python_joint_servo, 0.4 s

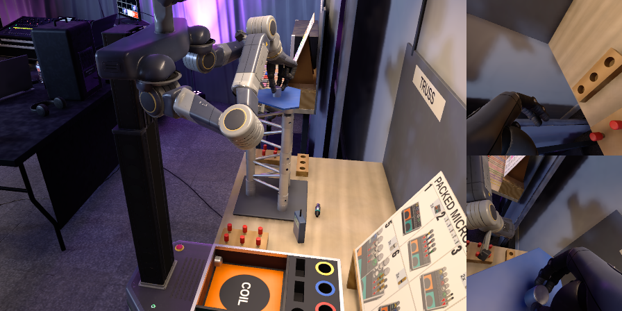R joints 26 90 -48 103 89 -94 16, 405 -11 444, 0 3 -100, 50 87 2, 20, tips 15 28 124, 24 63 126, 5 62 125, -10 43 56, -22 42 50. L joints 56 84 -116 125 30 -95 78, 393 292 172, -10 46 -88, -98 -18 2, 55, tips 14 -12 124, 24 -81 125, 7 -82 125, -10 -40 66, -21 -39 60. Torso joints 609. Base. Camera 497 -1200 861, -17 85 -49, 98 19 -2
right.servo_j([0.449, 1.574, -0.835, 1.794, 1.557, -1.642, 0.285])
right.gripper.move(0.020)
right.move_thumb(0.015, 0.028, 0.124)
right.move_index(0.024, 0.063, 0.126)
right.move_middle(0.005, 0.062, 0.125)
right.move_ring(-0.010, 0.043, 0.056)
right.move_little(-0.022, 0.042, 0.050)
left.servo_j([0.986, 1.464, -2.018, 2.179, 0.531, -1.656, 1.354])
left.gripper.move(0.055)
left.move_thumb(0.014, -0.012, 0.124)
left.move_index(0.024, -0.081, 0.125)
left.move_middle(0.007, -0.082, 0.125)
left.move_ring(-0.010, -0.040, 0.066)
left.move_little(-0.021, -0.039, 0.060)
torso.move(0.609)
base.move(0.000, 0.000, 0.000)

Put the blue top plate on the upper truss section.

right.servo_j([0.457, 1.552, -0.853, 1.814, 1.541, -1.628, 0.285])
right.gripper.move(0.005)
right.move_thumb(0.017, 0.045, 0.118)
right.move_index(0.022, 0.054, 0.123)
right.move_middle(0.006, 0.055, 0.122)
right.move_ring(-0.010, 0.042, 0.056)
right.move_little(-0.021, 0.042, 0.051)
left.servo_j([0.989, 1.454, -2.016, 2.179, 0.523, -1.661, 1.347])
left.move_thumb(0.015, -0.011, 0.124)
left.move_index(0.024, -0.082, 0.125)
left.move_middle(0.007, -0.081, 0.125)
left.move_little(-0.021, -0.039, 0.059)
